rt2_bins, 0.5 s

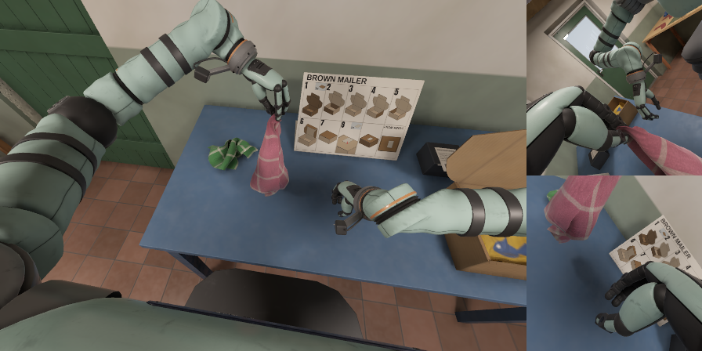R 344 -139 212, 0 0 -100, 97 25 0, 20, tips 13 23 104, 18 55 105, 4 56 106. L 449 37 391, -13 -31 -94, 34 88 -33, 0, tips 12 -32 105, 18 -42 105, 3 -38 105. Base. Head 9 54. Camera 74 10 704, 56 9 -82, 15 -99 0

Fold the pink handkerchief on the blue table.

0 128 128 128 128 128 128 190 128 128 128 128 128 128 128 128 128 128 126 129 127 127 120 253 128 128 128 128 128 128 128 128 128 128 128 128 128 128
